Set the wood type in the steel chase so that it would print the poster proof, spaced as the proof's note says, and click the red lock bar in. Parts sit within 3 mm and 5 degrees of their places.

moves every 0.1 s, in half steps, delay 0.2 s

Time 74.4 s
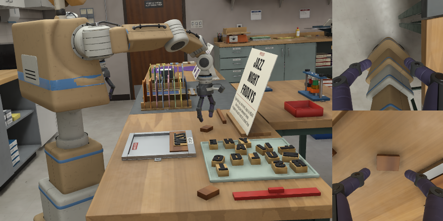C514 R538601612499600500439500421059t500462646i500538647e505513571 L415588686500600501599500486056t500537646i500464647e376494711

hold
R495500493
hold
R495498493
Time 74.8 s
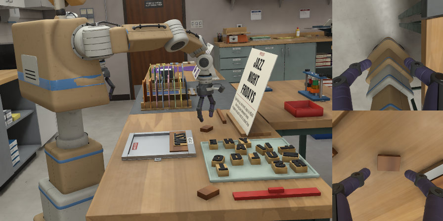C514 R538602612500600500439500420059t500462646i500538647e506513571 L416588686500600501599500486056t500537646i500464647e376494711

hold
hold
R497524492
R499548491
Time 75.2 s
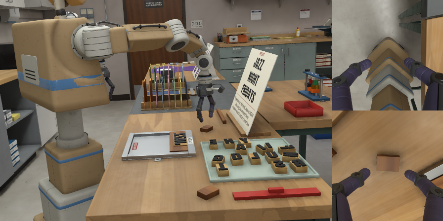C514 R538602612500600500439500420059t500462646i500538647e506513571 L416588686500600501599500486056t500537646i500464647e376494711

R498552494
R497540495
R497520495
hold
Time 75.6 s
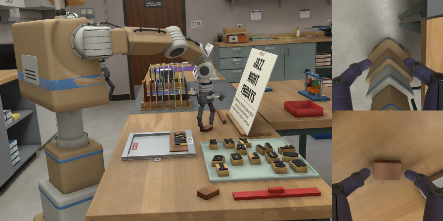C514 R538612611500600500439499420059t500462646i500538647e504520573 L416588686500600501599500486056t500537646i500464647e376494711

hold
R497498495
Rt500506500i500494500
Rt500501500i500498500
Rt500505500i500492499
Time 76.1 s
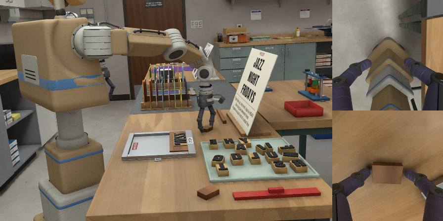C514 R538613611500600500439500420057t500463646i500537647e504521573 L416588686500600501599500486056t500537646i500464647e376494711

Rt500505500i500495500
Rt500505500i500495500
Rt500501500i500499500
Rt500504499i500492498
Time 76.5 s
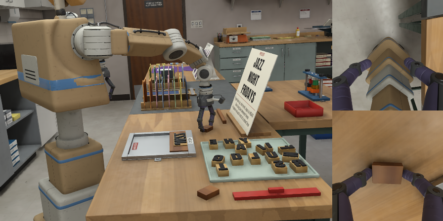C514 R538613611500600500439500420048t500467646i500532646e504521573 L416588686500600501599500486056t500537646i500464647e376494711

Rt500508498i500486497
R497492495t500511498i500483496
R497472495
R493454493500504500500t500512497i500483496
R468450485500516500500
R438458477500528500500
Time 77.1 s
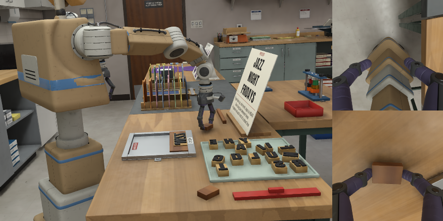C514 R538608611500600500439500421045t500468646i500530646e506517571 L416588686500600501599500486056t500537646i500464647e376494711

R411466469500542500500e535472435
R389474462501556502500e527470440
R378484460499562503500e516472460
R375496459499562503500e507488478
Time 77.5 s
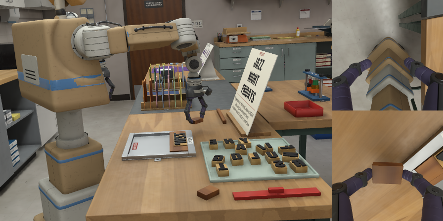C514 R524601607501600500421501438045t500468646i500530646e512511560 L416588685500600500599500486056t500537646i500464647e376494711

R373508456498564504500e503498493
R384510461499560503500e497502509 Le504500499
R403516467499548503500e495512518 Le503504501
R433514476498532504500
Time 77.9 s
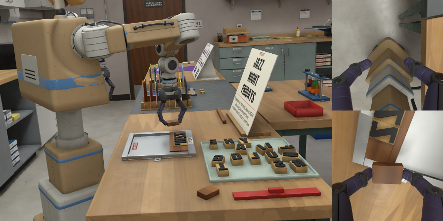C514 R495601597501600501401502485045t500468646i500530646e515507554 L416588686500600501599500486056t500537646i500464647e376494711

R464508486498518504500
hold
hold
hold
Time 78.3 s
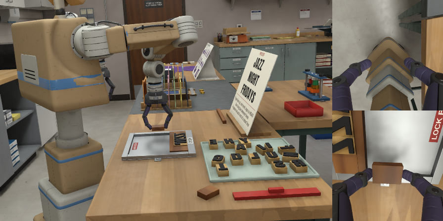C514 R486604594500600500400500500045t500468646i500530646e514510556 L416588686500600501599500486056t500537646i500464647e376494711

hold
hold
R500498500
hold
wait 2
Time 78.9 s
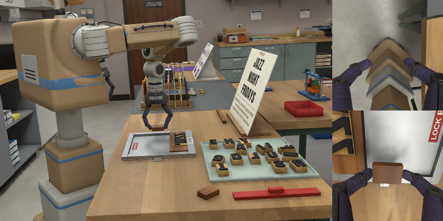C514 R486604594500600500400500500045t500468646i500530646e514510556 L416588686500600501599500486056t500537646i500464647e376494711

R501520497
R501542497502502499500
R500536500
R499518503
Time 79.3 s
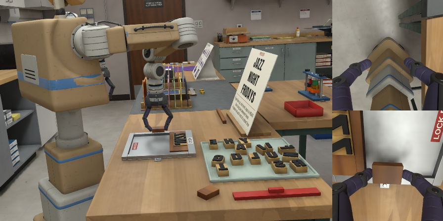C514 R486608594500600500400500501045t500468646i500530646e514513556 L415588686500600501599500486056t500537646i500464647e376494711

R499508503
R500506500
hold
hold
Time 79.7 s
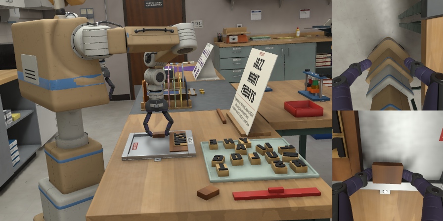C514 R487612595500600500400500501045t500468646i500530646e513516557 L416588686500600501599500486056t500537646i500464647e376494711

hold
Rt500506499i500491498
Rt500499500i500499500
Rt500498500i500502500
Rt500496500i500504500
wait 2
R499498498
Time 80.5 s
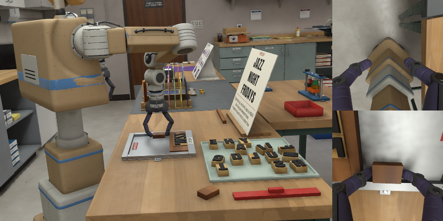C514 R487612595500600500400500501052t500465646i500534646e513516557 L416588686500600501599500486056t500537646i500464647e376494711

Rt500498500
R499484498
R499462498t500498500
R511450488500504500500i500501500
R531456467500514500500
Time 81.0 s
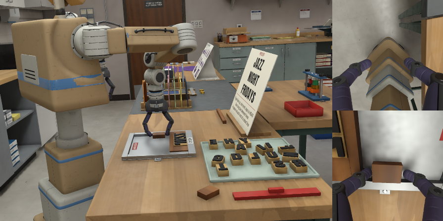C514 R487610595500600500400500501054t500464646i500535646e514513557 L416588686500600501599500486056t500537646i500464647e376494711

R555468443500528500500
R578480420500542500500
R592488401500550500500e518488374
R592490391500552500500e504492371
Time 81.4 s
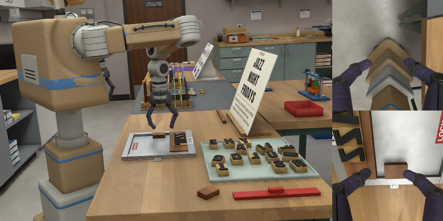C514 R495602587500600501401500516055t500463646i500535646e518509541 L415588686500600501599500486056t500537646i500464647e376494711

R585490386500554500500e492496372
R576492385500556500500e481502380
R571492384499556498500e473504393
R561494383497554499500e468506401
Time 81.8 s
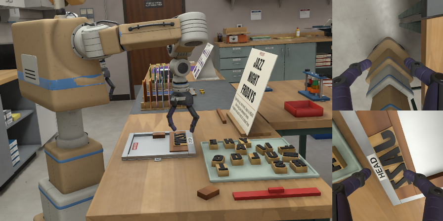C514 R515600564500600501416499554055t500463646i500535646e517507512 L416588685500600501599500486056t500537646i500464647e376494711

R555494382500554500500e460508413
R547498381499554498500
R537498377499554498500
R530498373499556498500
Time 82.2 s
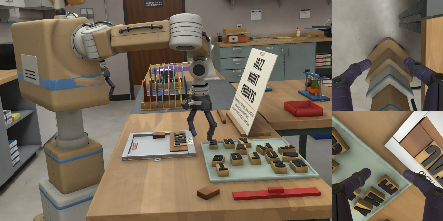C514 R528599542500600501440499580055t500463646i500535646e511509495 L416588685500600501599500486056t500537646i500464647e376494711

R520500377497554499500
R514502389497548499500
R509500407499540498500
R503500433499528498500
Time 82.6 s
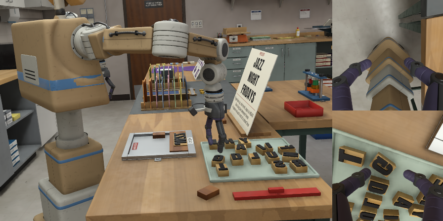C514 R535600515500600501477499597055t500463646i500535646e500512479 L416588685500600501599500486056t500537646i500464647e376494711

R498498462497516499500
R497496485
hold
hold
